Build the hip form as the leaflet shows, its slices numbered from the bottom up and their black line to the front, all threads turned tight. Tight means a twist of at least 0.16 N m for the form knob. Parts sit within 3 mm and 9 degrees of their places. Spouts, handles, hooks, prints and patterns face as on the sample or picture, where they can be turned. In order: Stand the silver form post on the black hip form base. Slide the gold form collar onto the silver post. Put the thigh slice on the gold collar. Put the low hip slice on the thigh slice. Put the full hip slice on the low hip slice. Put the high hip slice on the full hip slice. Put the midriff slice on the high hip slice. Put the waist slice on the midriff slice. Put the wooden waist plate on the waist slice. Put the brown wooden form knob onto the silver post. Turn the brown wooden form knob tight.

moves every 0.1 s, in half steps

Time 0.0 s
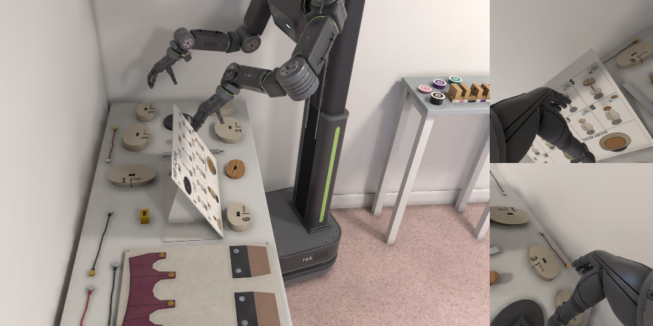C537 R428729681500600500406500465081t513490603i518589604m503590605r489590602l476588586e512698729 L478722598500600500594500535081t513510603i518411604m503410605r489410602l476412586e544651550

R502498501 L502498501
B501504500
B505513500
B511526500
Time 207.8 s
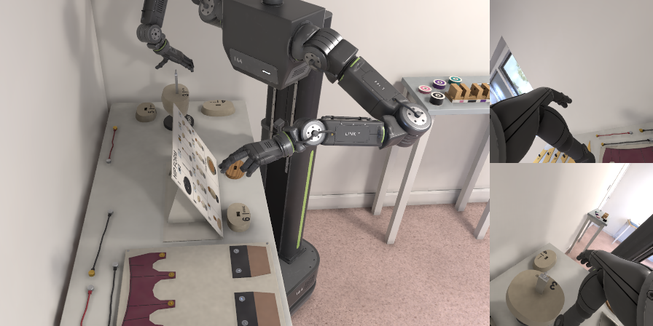C537 R440710677488596524597507523081t513474594i517605594m504606595r490606591l475602573e444604692 L502680481440579487565557550081t513510603i520411604m505411605r492467556l482467550e615667518

hold
hold
hold
hold
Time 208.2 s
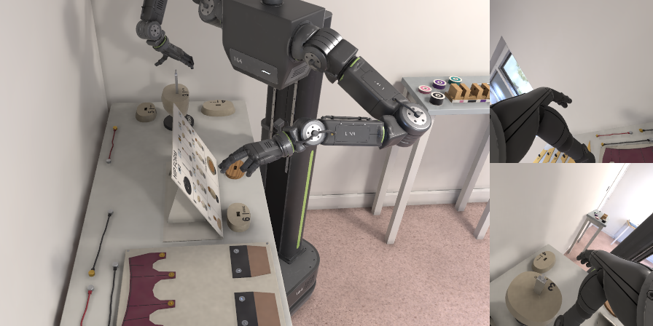C537 R440706676488596524597506523081t513473593i517605594m504606595r490606591l475602573e445603692 L502680481440579487565557550081t513510603i520411604m505411605r492467556l482467550e615666518

B499501501
B492508506
B481518513
B471527519
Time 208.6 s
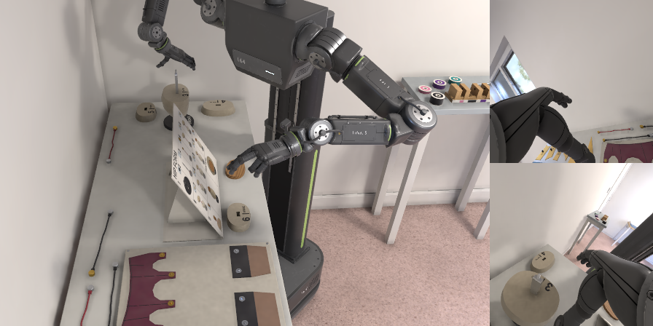C537 R443707674488596524597505525081t513473593i517605594m504606595r490606591l475602573e448603691 L510680480441580485564557552081t513510603i520411604m505411605r492467556l482467550e622666520

B469529520
B474524517
B485514510
hold
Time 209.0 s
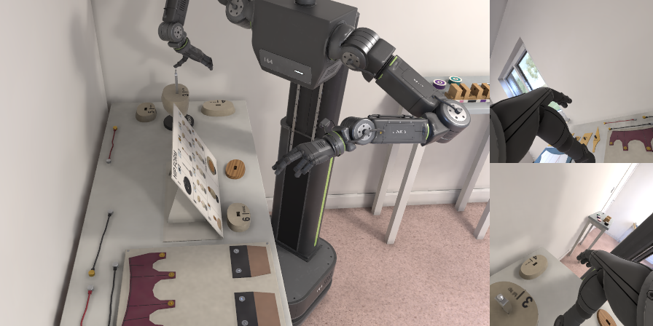C537 R458705672486596523595507529081t513473593i517605593m504606595r490606591l475602573e459603688 L534680481441579483561558554081t513510603i520411604m505411605r492467556l482467550e641667525

hold
hold
hold
hold
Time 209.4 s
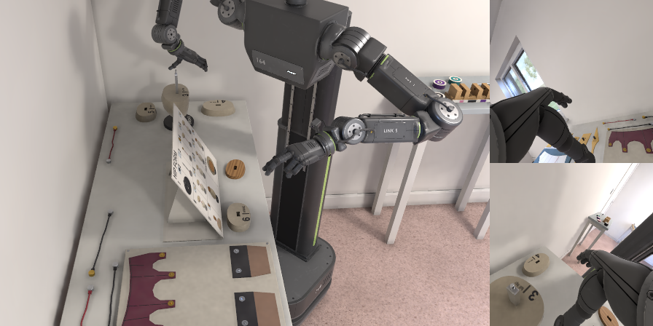C537 R454706671487596523596506529081t513473593i517605593m504606595r490606591l475602573e459603688 L529680481442580483562557554081t513510603i520411604m505411605r492467556l482467550e640666525

hold
hold
hold
hold
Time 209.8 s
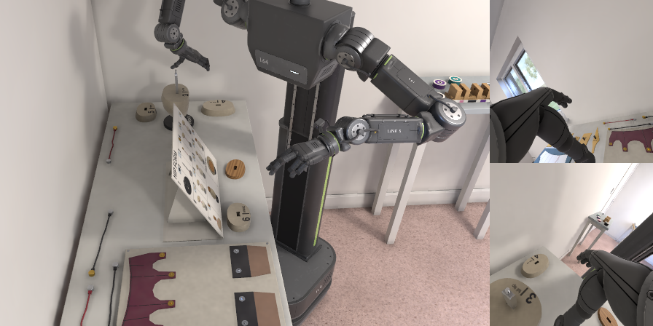C537 R455706671487596523596506529081t513473593i517605593m504606595r490606591l475602573e459603688 L530680481441579483562557554081t513510603i520411604m505411605r492467556l482467550e640666525

hold
hold
hold
hold
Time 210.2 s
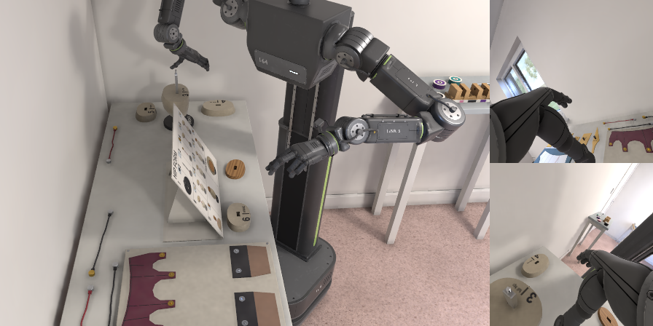C537 R455706671487596523596506529081t513473593i517605593m504606595r490606591l475602573e459603688 L530680481441579483562557554081t513510603i520411604m505411605r492467556l482467550e640666525

hold
R507514512500490500500
R517530524502480500500
R527548541502466500500
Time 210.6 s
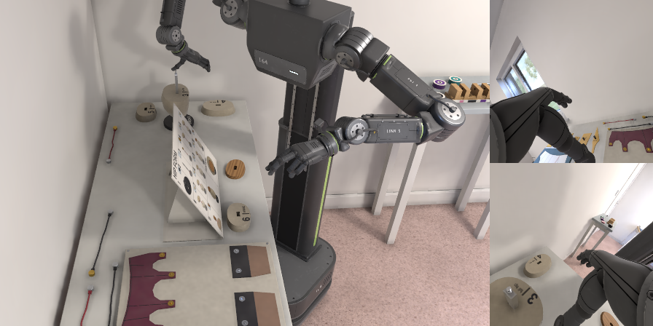C537 R456709674485596523593506535081t513473593i517605593m504606595r490606591l475602573e458604688 L530680481441579483562557554081t513510603i520411604m505411605r492467556l482467550e640666525

R535558551502458500500
R540566557502452500500
R540568559504450501500
R542570559504450499500
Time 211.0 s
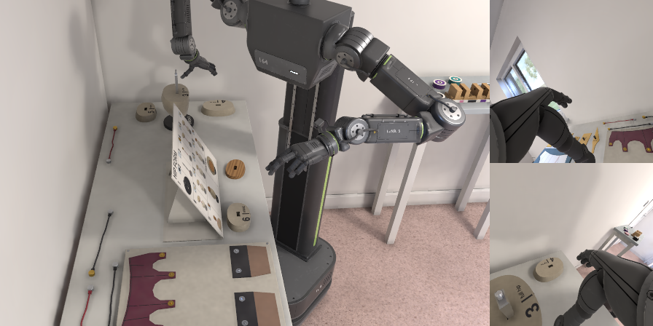C537 R462720683479596520580506559081t513473593i517605593m504606595r490606591l475602573e453609686 L530680481441579483562557554081t513510603i520411604m505411605r492467556l482467550e640666525

R542570559504450499500
R542570559502450499500
R541570561502450500500
R539570561502450500500
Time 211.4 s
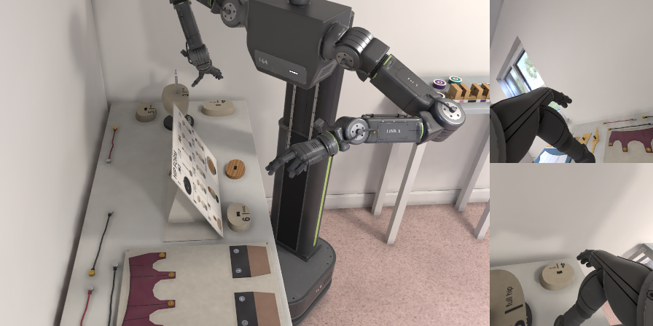C537 R468732693474595514560505580081t513473593i517605593m504606595r490606591l475602573e446621684 L530680481441579483562557554081t513510603i520411604m505411605r492467556l482467550e640666525

R539570561504450501500
R539570561504450501500
R541570561504450501500
R541570561504450499500
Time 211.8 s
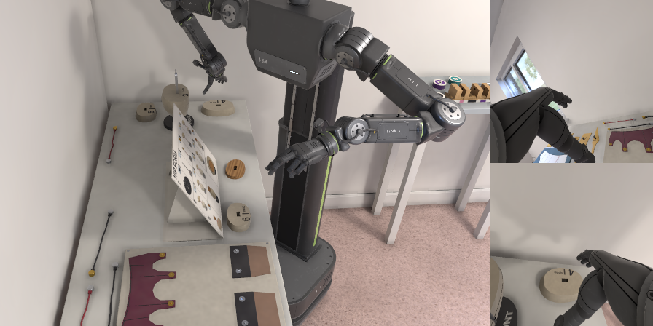C537 R474744703470595508535503594081t513473593i517605593m504606595r490606591l475602573e443638683 L530680481441579483562557554081t513510603i520411604m505411605r492467556l482467550e640666525

R539570561504450499500
R539570561504450501500
R540570559502450500500e532622485
R536572556502452500500e542616487
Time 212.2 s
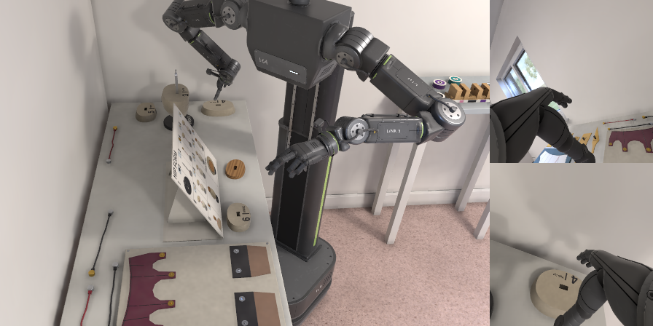C537 R481756712469595500506502600081t513473593i517605593m504606595r490606591l475602573e446658681 L530680481441579483562557554081t513510603i520411604m505411605r492467556l482467550e640666525

R532574549502458500500e553602494
R522570536504470501500e550582497
R514560520
R506540510502494500500
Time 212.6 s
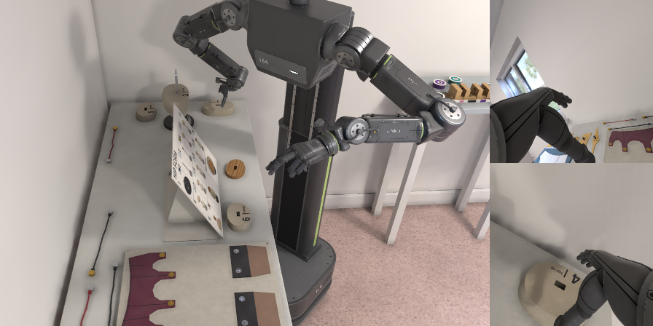C537 R484767718469595496490501599081t513473593i517605593m504606595r490606591l475602573e454673680 L530680481441579483562557554081t513510603i520411604m505411605r492467556l482467550e640666525

hold
hold
R500502500
hold
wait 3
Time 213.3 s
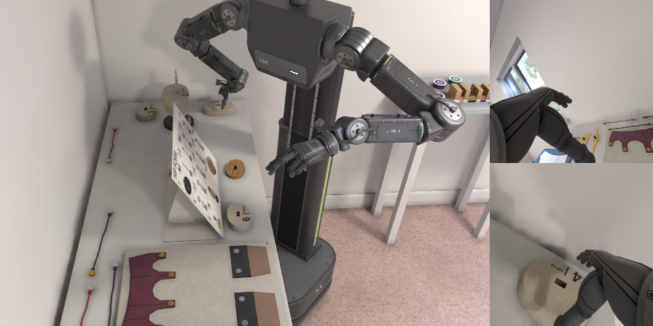C537 R485769718469595496489501599081t513473593i517605593m504606595r490606591l475602573e455675680 L530680481441579483562557554081t513510603i520411604m505411605r492467556l482467550e640667525

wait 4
R500504500502498500500
R498508500
R498512500
R498512500
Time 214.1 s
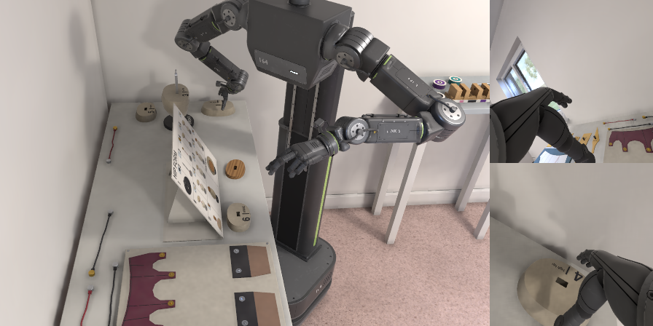C537 R484770718469595497488500599081t513473593i517605593m504606595r490606591l475602573e456676679 L530680481441579483562557554081t513510603i520411604m505411605r492467556l482467550e640667525

R500514500
R500514500
R500514500
R500514500
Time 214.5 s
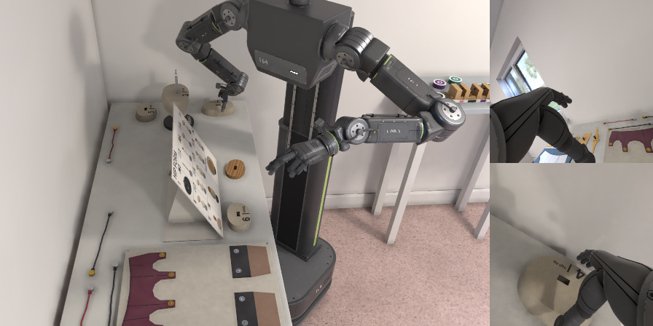C537 R484772718469595497489500599081t513473593i517605593m504606595r490606591l475602573e457678679 L530680481441579483562557554081t513510603i520411604m505411605r492467556l482467550e640667525

R500514500
R500512500
R500512500
R500514500
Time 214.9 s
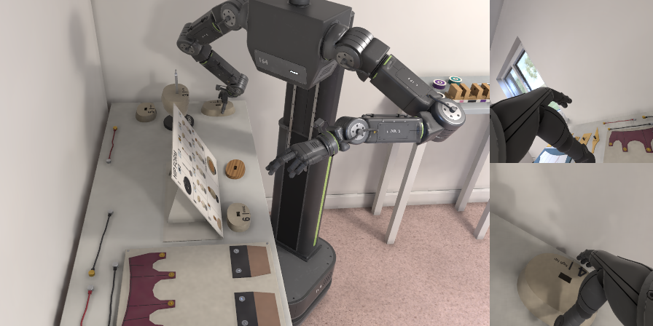C537 R484775718469595497489500599081t513473593i517605593m504606595r490606591l475602573e458679678 L530680481441579483562557554081t513510603i520411604m505411605r492467556l482467550e640667525

R500514500
R502514500
hold
hold
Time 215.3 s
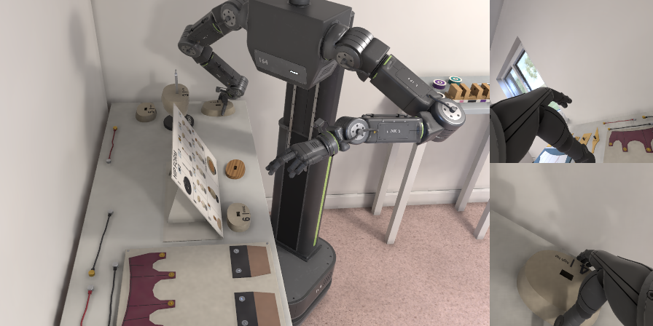C537 R484777718469595497488500599081t513473593i517605593m504606595r490606591l475602573e459681678 L530680481441579483562557554081t513510603i520411604m505411605r492467556l482467550e640667525

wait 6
Rt500501501i500498502m500498502r500499501l500498502
Rt500503503i500495504m500495504r500496503l501496504
Rt500503503i500495504r500496503
Rt500503502i500494504m500494503r500496503l501497503
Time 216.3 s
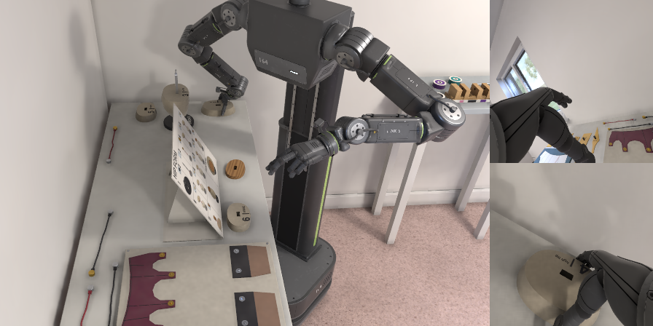C537 R484777718469595497489500599081t513476596i517601597m504602598r490603594l476599577e459681678 L530680481441579483562557554081t513510603i520411604m505411605r492467556l482467550e640667525

Rt500503502i500494504m500494504r500496503l500496503
Rr500496503l500496503
Rt500503502i500499500m500496503r500496503l500496504
Rt500503502i500501499m500495503r500496503l500494505
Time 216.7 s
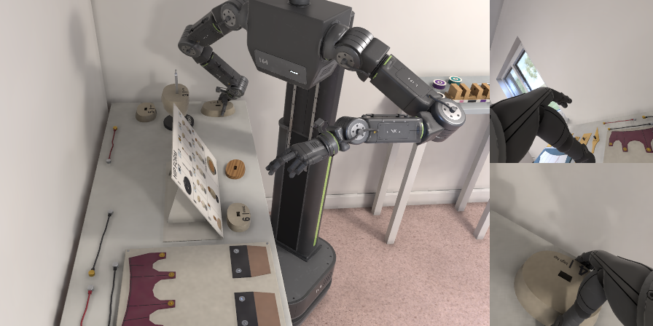C537 R484777718469595497489500599081t513480598i517597600m504596602r490598597l476594581e459681678 L530680481441579483562557554081t513510603i520411604m505411605r492467556l482467550e640667525

Rt500504502m500495503r500496503
Rt500504502m500497502r500495503
Rt500503502m500500499r500495503l500496503
Rt500503502r500495502
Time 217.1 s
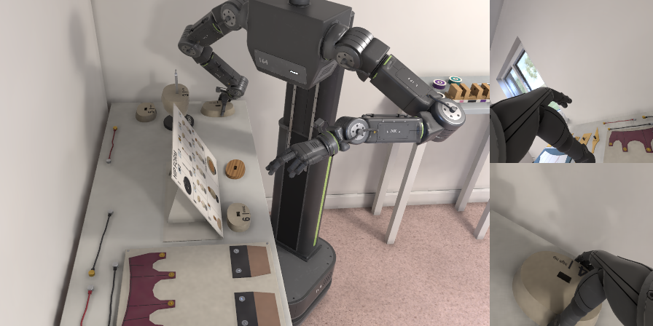C537 R484777718469595497489500599081t513483600i517599599m504594603r490593601l476589585e459681678 L530680481441579483562557554081t513510603i520411604m505411605r492467556l482467550e640667525

Rt500504502r500495502l500497502
Rt500506502i500498501m500499500r500499501l500501500
Rt500516504i500492503m500495501r500499500
Rt500527505i500487505m500492502r500496501
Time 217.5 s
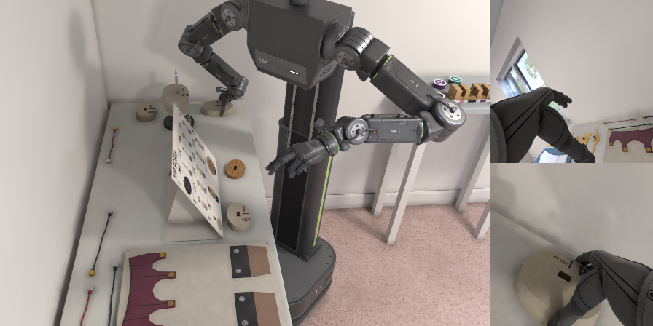C537 R484777718469595497488500599081t513487602i517595600m504594603r490592601l477587586e459681678 L530680481441579483562557554081t513510603i520411604m505411605r492467556l482467550e640667525

Rt500531503i500486504m500490502r500494501
Rt500530503
Rm500489502
hold
Rt499529503
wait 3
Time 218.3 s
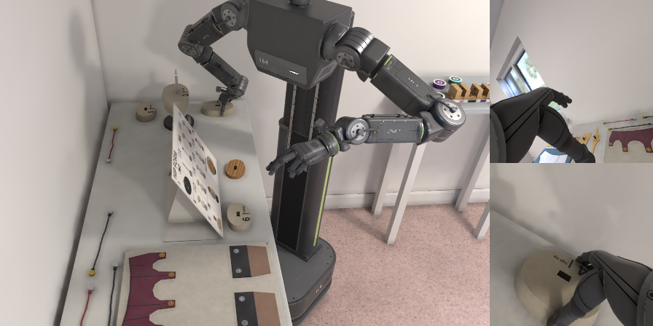C537 R484776718469595496488500599081t514489603i517594600m503594603r489591601l476587586e459681678 L530680481441579483562557554081t513510603i520411604m505411605r492467556l482467550e640667525

hold
Rt497528502r501494502
hold
hold
Rt495527502i500487504r501492502
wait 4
Rt494527502m501488502
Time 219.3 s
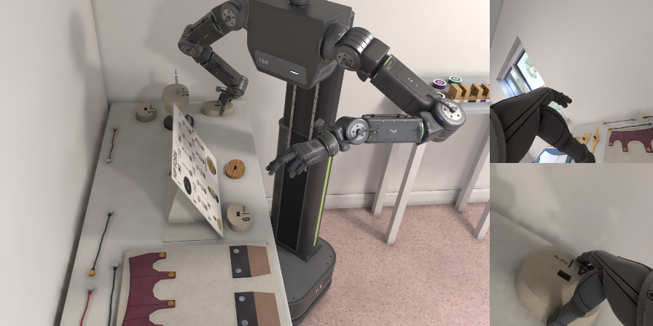C537 R484776718469595496489500599081t514489603i517595600m503594603r490592601l476587586e459681678 L530680481441579483562557554081t513510603i520411604m505411605r492467556l482467550e640667525

hold
hold
hold
R498478500
R498454500t493526502r501491502
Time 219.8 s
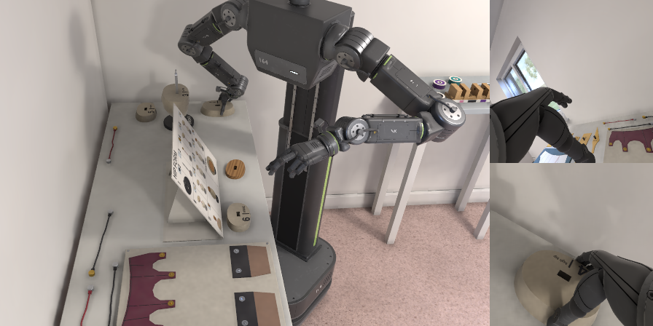C537 R484776718469595496489500599081t512489603i518594600m504594603r490592601l476587586e458680678 L530680481441579483562557554081t513510603i520411604m505411605r492467556l482467550e640667525

R498428500
R497416493500504500500t497526502
R490414479500518500500
R484420463500532500500t500526503
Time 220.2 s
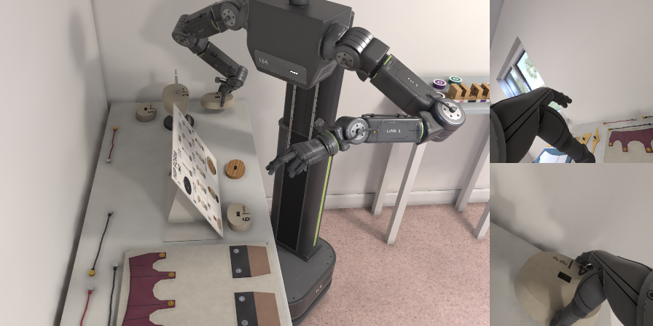C537 R484763717469595498492500600081t510489603i518594601m504594603r490592601l476588586e452670681 L530680481441579483562557554081t513510603i520411604m505411605r492467556l482467550e640667525

R477430449500542500500
R474438443500548500500t501526503
R473442440498550500500
R471444440498550500500
